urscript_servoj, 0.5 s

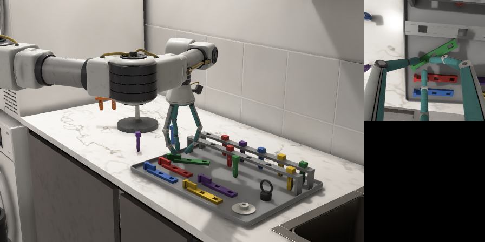R joints 93 67 -91 98 -90 89 -39, 501 -341 43, 0 0 -100, -36 -93 0, 26, tips 0 -19 200, 17 10 199, -17 10 200. Torso joints 352. Base. Camera -356 -1445 588, 59 75 -31, 79 -62 0
servoj([1.6178, 1.1756, -1.5912, 1.7036, -1.5709, 1.5603, -0.6772])
rq_move(217)
set_thumb([0.000, -0.019, 0.200])
set_index([0.017, 0.010, 0.199])
set_middle([-0.017, 0.010, 0.200])
set_torso([0.352])
set_base([0.000, 0.000, 0.0000])

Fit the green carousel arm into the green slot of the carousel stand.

servoj([1.6295, 1.1728, -1.6445, 1.7040, -1.5722, 1.5167, -0.6747])
rq_move(231)
set_thumb([0.000, -0.014, 0.200])
set_index([0.013, 0.008, 0.199])
set_middle([-0.012, 0.007, 0.200])
set_torso([0.351])
set_base([0.000, 0.000, 0.0001])
